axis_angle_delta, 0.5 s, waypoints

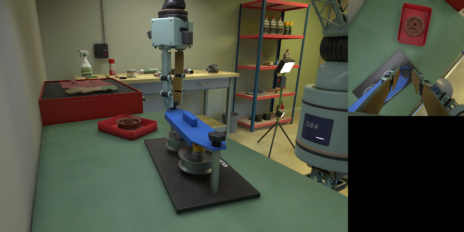R 785 -95 159, 0 0 -100, -86 -51 0, 44. Camera 1119 573 314, -43 -86 -28, -89 45 0

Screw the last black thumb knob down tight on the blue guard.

position: 0.0 0.0 0.0; rotation: 0.00 0.00 1.00 3.1; gripper: 0.4
